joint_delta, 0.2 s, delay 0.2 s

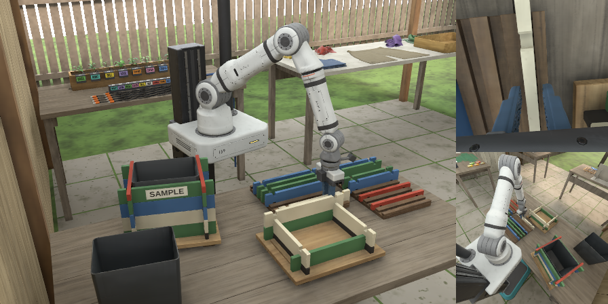R joints -23 50 110 0 20 -56, 516 194 57, 0 0 -100, 98 -18 0, 23. Torso joints 597. Base. Camera 1488 -856 880, -77 49 -41, 55 83 -3

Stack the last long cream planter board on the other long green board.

R500505498500497500477 B500500500
